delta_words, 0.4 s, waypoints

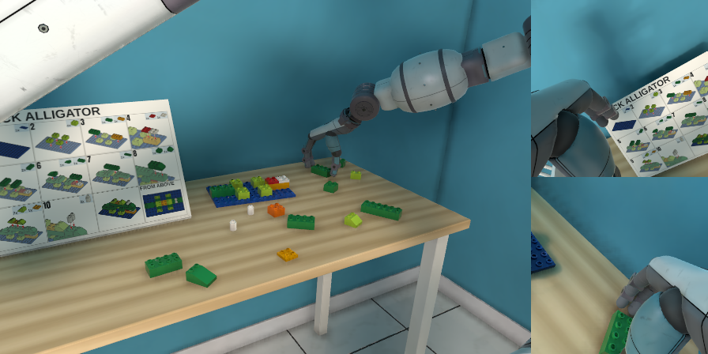R 180 431 1191, -2 100 2, -70 -3 71, 75, tips 22 10 153, 29 106 155, 6 106 154. L -412 66 672, 0 100 0, 53 0 -85, 119, tips 21 14 152, 30 -130 154, 6 -130 154. Base. Camera 1199, 0 37 93, 100 -1 0

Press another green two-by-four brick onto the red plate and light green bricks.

R right 0 cw 1 close 22t500510500i500491500m501491500 L left 1 down 1 tipaway 0 B500500500
